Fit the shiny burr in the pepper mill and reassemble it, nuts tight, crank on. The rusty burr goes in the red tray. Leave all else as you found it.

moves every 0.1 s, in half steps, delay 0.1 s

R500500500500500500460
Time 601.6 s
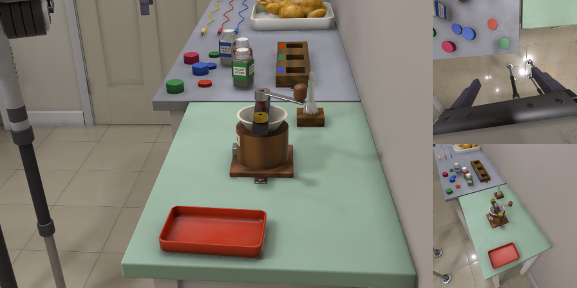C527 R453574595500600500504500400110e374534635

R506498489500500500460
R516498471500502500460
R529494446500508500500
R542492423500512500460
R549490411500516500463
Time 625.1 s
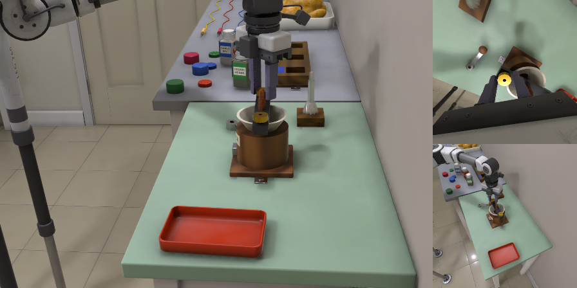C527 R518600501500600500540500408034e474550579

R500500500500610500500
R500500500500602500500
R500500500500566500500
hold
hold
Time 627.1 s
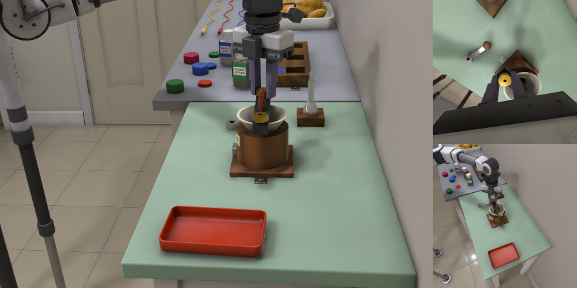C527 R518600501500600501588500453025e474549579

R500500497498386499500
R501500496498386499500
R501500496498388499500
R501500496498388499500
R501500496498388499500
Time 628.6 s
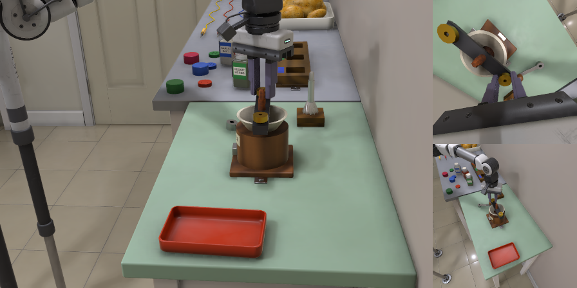C527 R518599501500600500412500548025e471535577

R500502500500396500500e495480493
R500502500500434500500
hold
hold
hold
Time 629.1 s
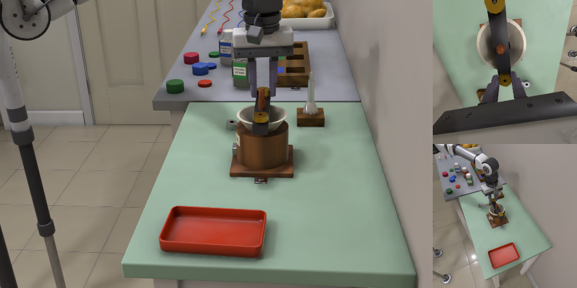C527 R518599501500600500400500500025e470532577

R500502500500500500510
R500502500500500500509
hold
hold
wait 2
R500500500500526500500
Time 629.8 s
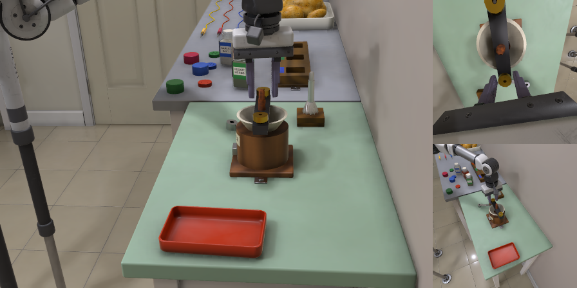C527 R518600501500600500400500500034e470532577

R500500500500570500500
R500500500500600500500
R500500500500610500500
R500500500501610498500
R500498500501610498500
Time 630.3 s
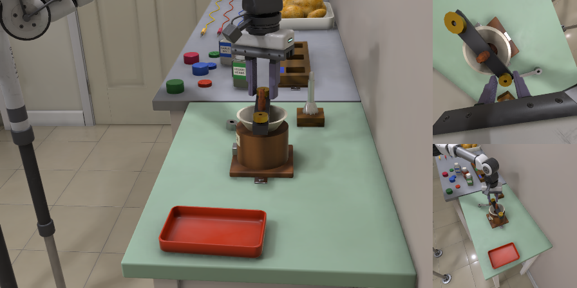C527 R518600501500600500427500568034e471537578

R500500500500612500500
R502500501500612500500
R502500501500612500500
R500500500500612500500
R500500500500610500500
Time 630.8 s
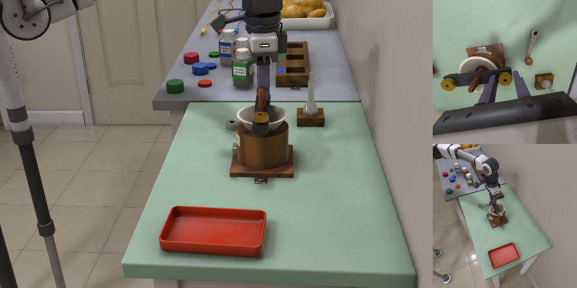C527 R518600501500600500522500597034e473542579

R500500500500610500500
R500500500500612500500
R500500500500612500500
R500500500500612500500
R500500500500612500500
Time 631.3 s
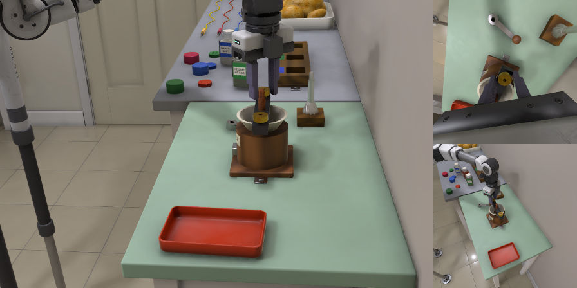C527 R518600501500600500595500530034e473546579

R501500498500610500500
R500500500500610500500
R500500500501612498500
R500500500501612498500
R498500499500612500500
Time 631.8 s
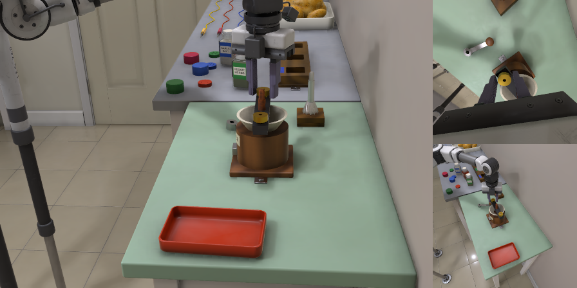C527 R518600501500600500574500433034e474549579

R498500499500610500500
R500500500500610500500
R500500500500612500500
R500500500500586500500
R500500500501542498500
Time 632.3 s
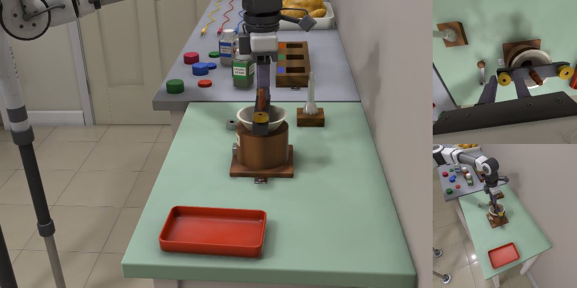C527 R518600501500600499481499402034e474552579

hold
hold
R500500500500500500466
hold
hold
hold
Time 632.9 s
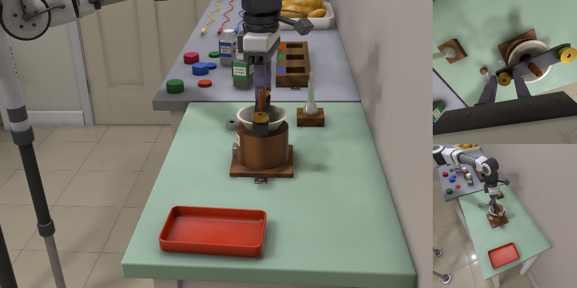C527 R518599501501600500471500404027e474552579

hold
hold
R500500497499474502500
R500500497499430502500e500502500
R500500497499400502500
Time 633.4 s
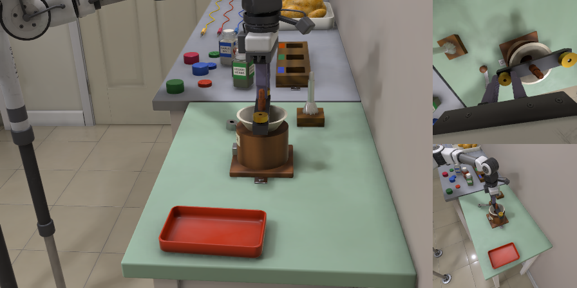C527 R518599501500600500494500400025e474551579

R500500497499390502500
R500500497499388502500
R500500497497388500500
R500500497497386500500
R500500497497386500500
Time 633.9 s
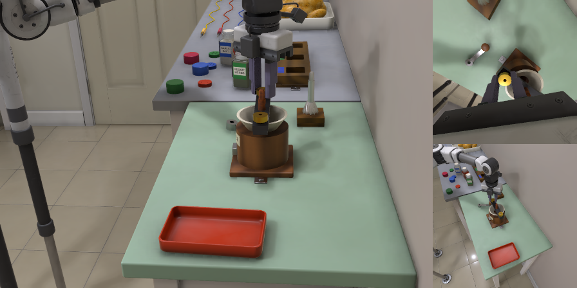C527 R518599501500600501583501444025e474548579

R500500497498388499500
R500500497498388499500e497494503
R501500496498388499500
R501500496498388499500
R501500496498390499500
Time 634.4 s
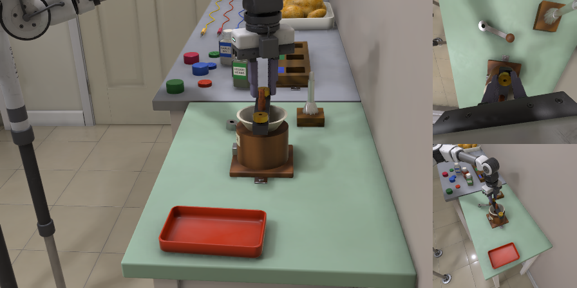C527 R518599501499600501590500544025e474546579

R501500496498390499500
R501500496498388499500
R501500496500388497500
R501500496500388497500
R500500497500388497500
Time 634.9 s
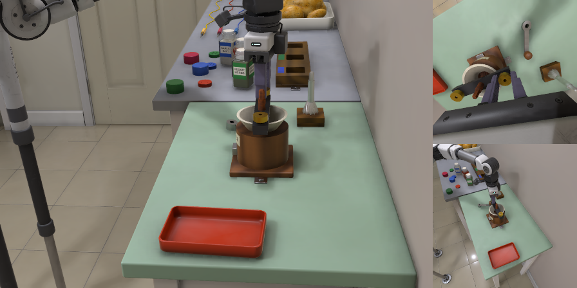C527 R518599501499600500508500600025e472541578

R500500497501388498500
R501500498500388500500
R500500497500388500500e497488497
R500500497500388500500
R500500497500390500500
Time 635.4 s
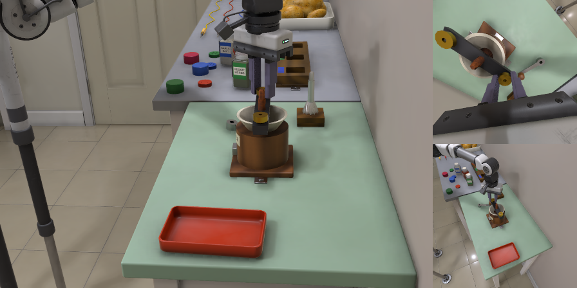C527 R518599501500600500417499556025e471536577

R500500497498390499500
R500498497498414499500
R498494499500458500500
R498492499
hold
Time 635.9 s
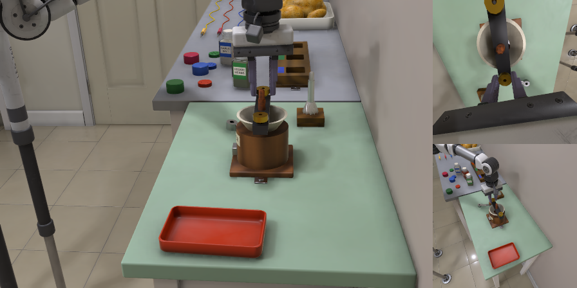C527 R518598501500600501400500500025e470532576

hold
R500482497
R498464496500508500500
R487448487500538500500e501504498
R475444477500568500500e508518496
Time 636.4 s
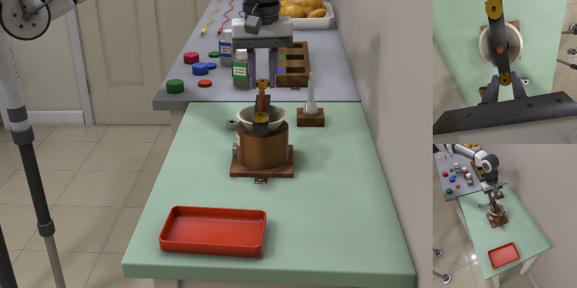C527 R517592499500600500401500512025e470531576

R459464459500588500500
R443490443500596500500
R435516437500600500500
R438532439500602500500
R441542442500602500500
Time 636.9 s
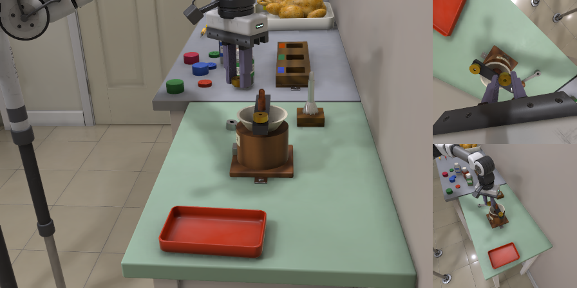C527 R503590485500600500447500585025e473536570

R443550446499600502500
R446558449500600500500
R452562451500600500500
R454566455500602500500
R458572460500602500500
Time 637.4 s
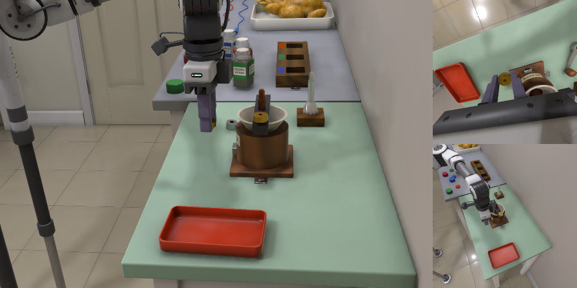C527 R489606471500600500539500592025e478547560

R465578467500600500500
R473578473499594502500
R484568482499572502500
R494552492500546500500
R498536499498522499500e501524498
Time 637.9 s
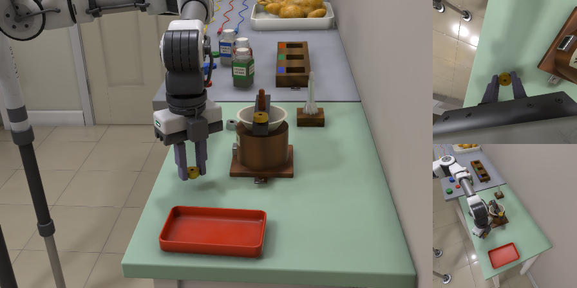C527 R483625464500600500591500542025e480558554

R500526500e504522501
R500514500500500500500
hold
hold
R500502500500500500514
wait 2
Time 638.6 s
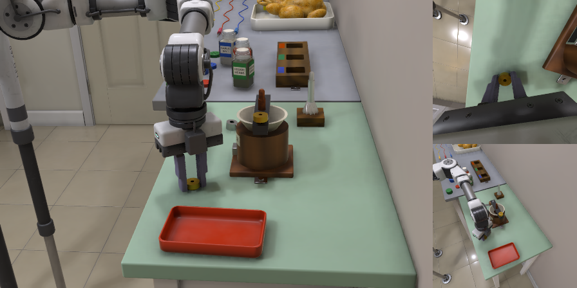C527 R483629464500600500592500540025e480561554

hold
hold
hold
hold
hold
R500482500
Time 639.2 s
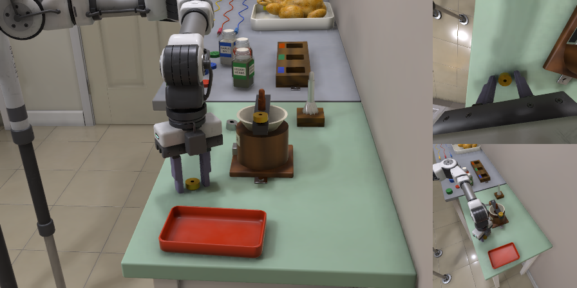C527 R483629464500600500592500540039e480561554

R502462501500506500500
R506446502500536500500
R512442502500570500500
R519442502500588500500
R525446505500596500500
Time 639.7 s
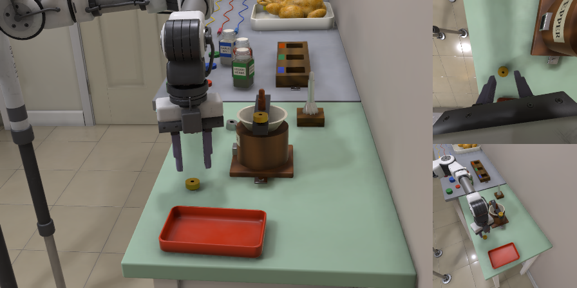C527 R485616465500600500600500497039e479555555

R529450506500598500500
R536454506500598500500
R538456508501600498500
R541458507501600498500
R542460509500598500500
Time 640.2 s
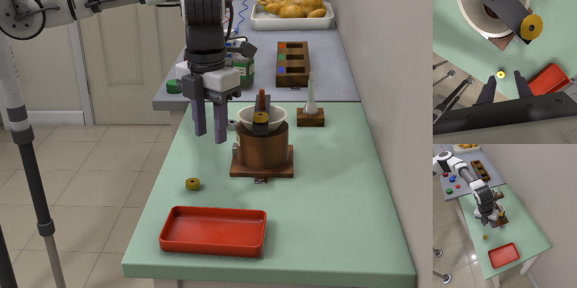C527 R495603467500600500557500418039e479551555

R545462508500598500500
R548466508501598498500
R549468509501600498500
R552474509500600500500
R552484509500598500500
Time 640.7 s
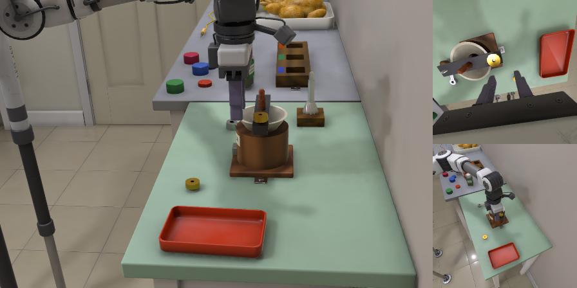C527 R508594470500600500469500405039e479549554

R543504507501584498500
R533522507501566498500
R517534504500538500500
R506534502500514500460e502524504
R502522501e501518506
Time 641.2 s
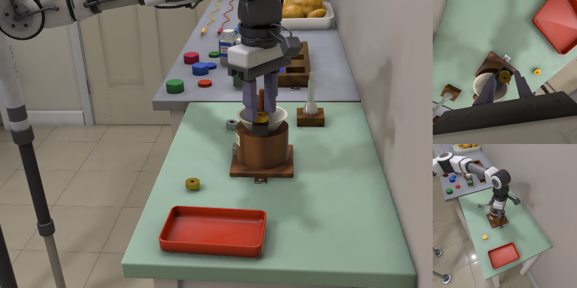C527 R515599471500600500428500431039e479553553

hold
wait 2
R500500500
hold
hold
R500500500500454500500
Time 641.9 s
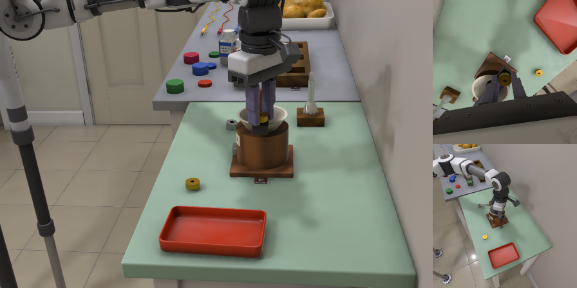C527 R515600471500600500427500431025e479554553

R500500500500406500500
R500500500500390500500
R500500500500390500500
R500500500500388500500
R500500500500388500500
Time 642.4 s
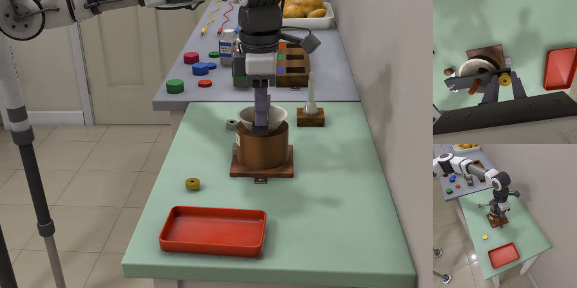C527 R515600471500600500515500401025e479552553

R498500499500388500500
R500500497500388500500e499500502
R500500497500390500500
R500500497500390500500
R500500497500388500500
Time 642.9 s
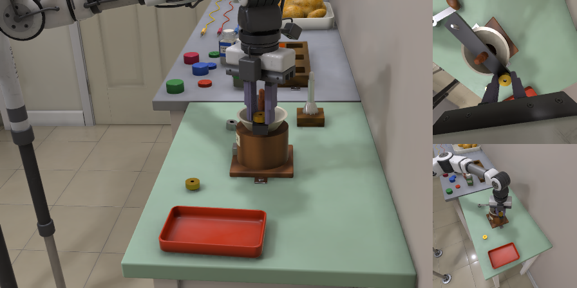C527 R515600472500600500593500463025e479551553

R500500497500388500500
R501500496500390500500
R501500496500390500500
R503500497498388499500
R503502497500388500500
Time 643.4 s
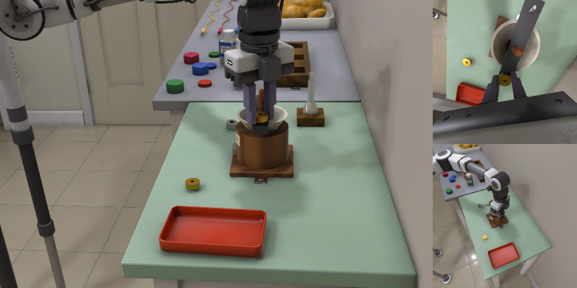C527 R515600472500600500579500562025e478548554

R503502497500388500500e500498497
R503502497500388500500
R503502497500388500500
R504502498500388500500
R503502500500390500500
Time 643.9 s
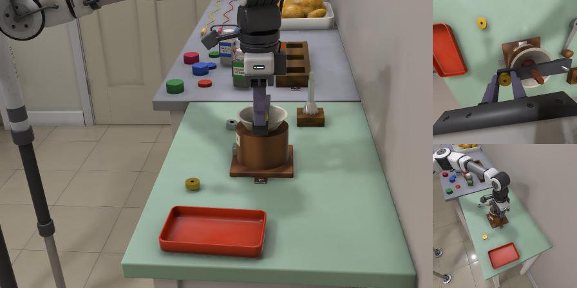C527 R514600471500600500486500599025e478546553

R503502500500390500500
R503502500500388500500
R503502500500388500500
R502502501500388500500
R502502501500396500500e498492499
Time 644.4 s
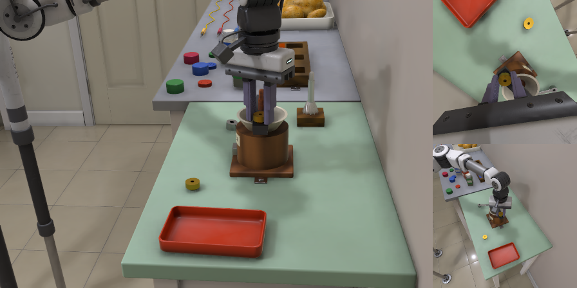C527 R515600471500600500408500538025e477542553

R502502501500434500500
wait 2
R500502503500500500500
hold
R500502503500500500510
R502502501500500500509
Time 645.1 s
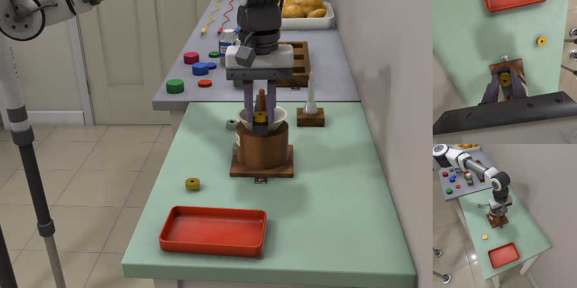C527 R515600471500600500400500510025e477542553

hold
hold
R498500499500508500500
R498500499500548500500
R500500500500588500500
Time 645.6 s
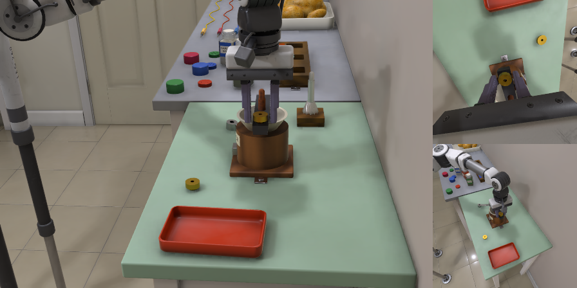C527 R515600471500600500403500524034e477542553

R500500500500608500500
R500498500500610500500
R500500500500612500500
R500500500500612500500
R500500500501612498500
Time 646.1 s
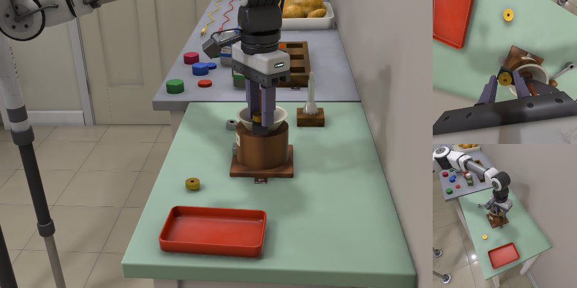C527 R515600471500600500470500596034e478546553

R500500500501610498500
R500500500500610500500
R500500500499612502500
R500500500500612500500
R500500500500612500500
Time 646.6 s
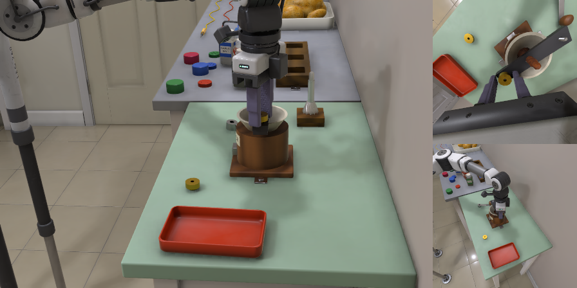C527 R515600471500600500567500574034e478548553

R500500500500612500500
R500500500500610500500
R500500500500610500500
R500500500500612500500
R500500500500612500500
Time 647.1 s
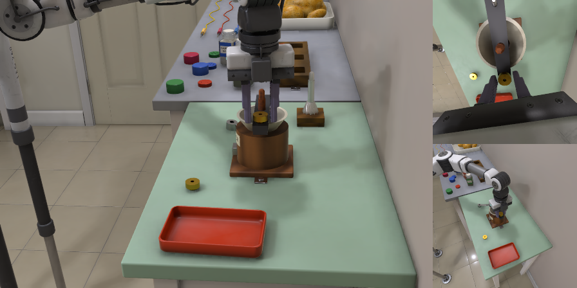C527 R515600471500600500598500479034e479550553

R500500500500612500500
R500500500500610500500
R500500500500610500500
R500500500500612500500
R500500500500612500500
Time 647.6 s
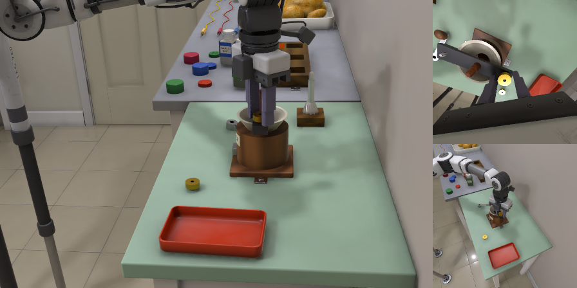C527 R515600471500600500531500405034e479552553

R500500500500612500500
R500500500501604498500
R500500500501564498500
R500500500500522500500
hold
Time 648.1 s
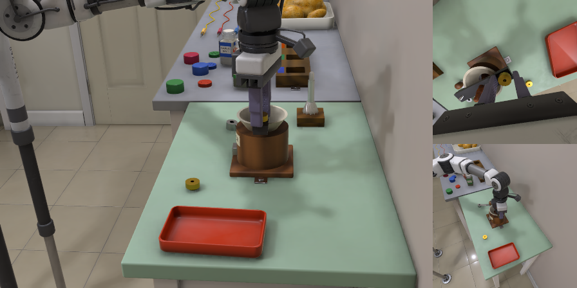C527 R515600471500600500462500408034e479553553

R500500500500500500466
hold
hold
hold
R500500500500492500500
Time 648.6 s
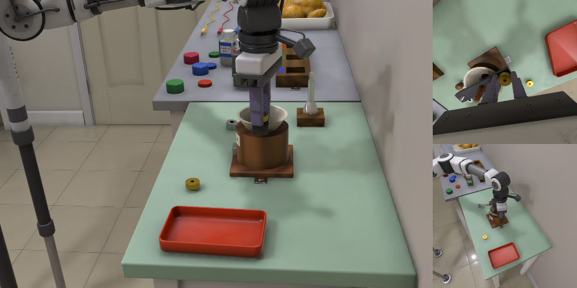C527 R515600471500600500462500408026e479552553

R500500500500454500500e501508498
R500500500500412500500
R498500499500392500500
R498500499500390500500
R498500499498390499500
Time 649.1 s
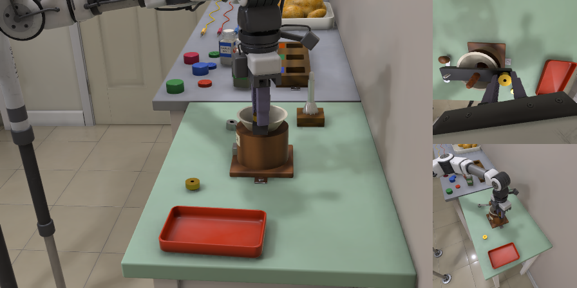C527 R515600471500600501535501406026e479553553

R500500500498388499500
R501500498498388499500
R500500497498388499500
R500500497498388499500
R500500497498390499500
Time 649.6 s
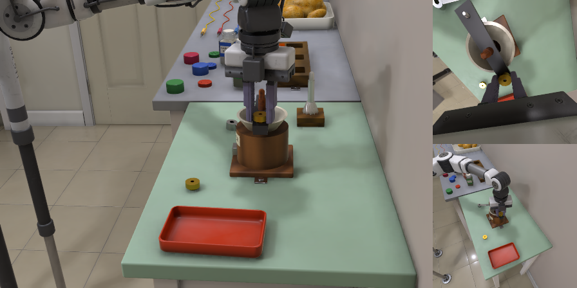C527 R515600471500600501599500484026e479550553

R501500498498390499500
R501500498498388499500
R501500498498388499500
R500500497498388499500
R501500498500388500500e499498502
